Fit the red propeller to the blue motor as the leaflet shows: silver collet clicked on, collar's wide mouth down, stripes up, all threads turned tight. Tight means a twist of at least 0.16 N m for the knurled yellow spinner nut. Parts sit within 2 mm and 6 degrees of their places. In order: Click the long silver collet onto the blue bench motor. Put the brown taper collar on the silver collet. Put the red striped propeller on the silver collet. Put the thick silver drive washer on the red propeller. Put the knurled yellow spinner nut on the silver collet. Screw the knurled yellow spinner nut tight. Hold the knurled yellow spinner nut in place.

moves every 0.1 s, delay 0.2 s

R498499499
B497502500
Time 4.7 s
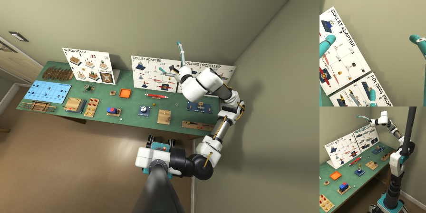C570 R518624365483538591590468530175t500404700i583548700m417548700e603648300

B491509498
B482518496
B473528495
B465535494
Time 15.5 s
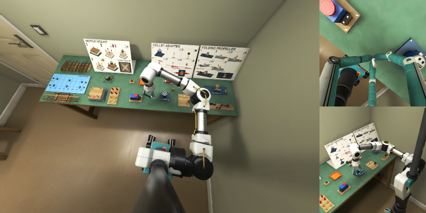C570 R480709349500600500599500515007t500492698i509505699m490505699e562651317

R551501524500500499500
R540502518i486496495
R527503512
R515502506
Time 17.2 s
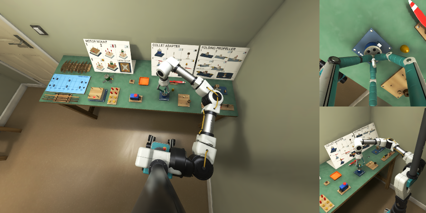C570 R506713362505600501599495515007t500492698i509506699m491507700e577651313

hold
Ri487495495m515496495
hold
hold
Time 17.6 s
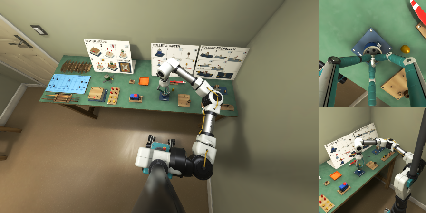C570 R507714362505600501599495515007t500491699i508506699m490504699e578652313

R500502500t500511496i483492493m519495493
R500505500m519495492
R500507500t500512496i482491492
R500508500m519494492
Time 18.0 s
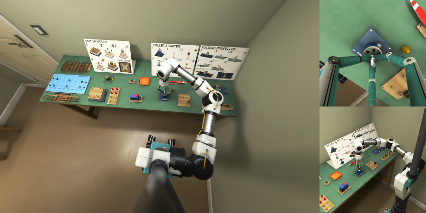C570 R507715362505600501599495515007t500491699i509506699m491504699e578652313

R501509500
R501510500
hold
R501508500
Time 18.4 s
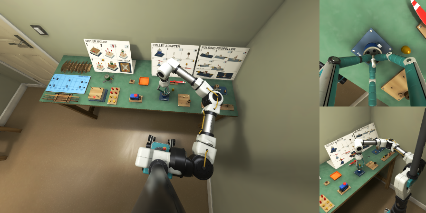C570 R507715362505600501599495515006t500492699i508506698m491504698e578653314

R501504500
R501501500i483490493m519495493
R501498500
R501496500
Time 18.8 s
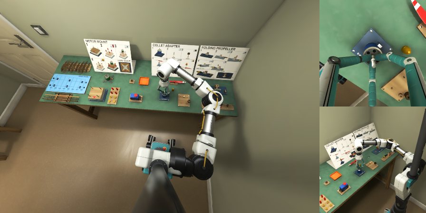C570 R507716363505600501599495515007t500491699i509506698m491504698e578653314

R500495500
R500495499
hold
hold
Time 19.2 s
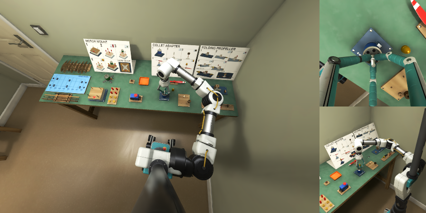C570 R507715362505600500599495515007t500491699i509505699m492506698e578652313

Rt500513495m512488494
Rt500515494m498488499
Rt500515494i485497494m495487500
hold
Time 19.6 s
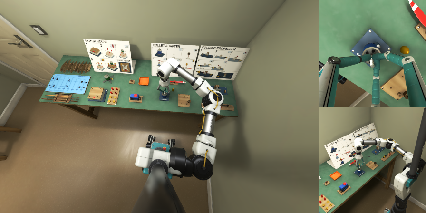C570 R507714362505600501599495515004t500491699i507500697m505507694e578652313

R500499496t500507498i493500498m499495500
R499500496t500499500i502502501m501500499
R499500497t500498500i503502501m500501499
Rt500498500i502503501m498501500
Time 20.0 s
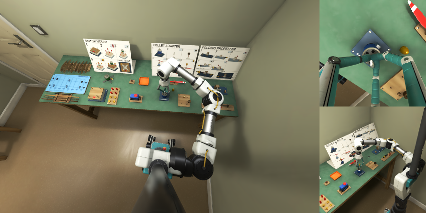C570 R507714362505600501599495515003t500491699i505497696m504507695e578652313

R500499498500500501500t500498500i501503500m497501500
R501499498500500504500t500498500i501504500m496501501
R501499498500500505500t500494500i505508501m487502503
Rt500495500i506510502m483502505
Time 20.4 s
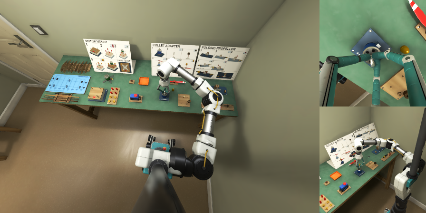C570 R507714362505600501599495515008t500488699i510499697m505509694e578652313

Rm481502505
Ri502503501m490499502
Rm498498500
Ri499499500
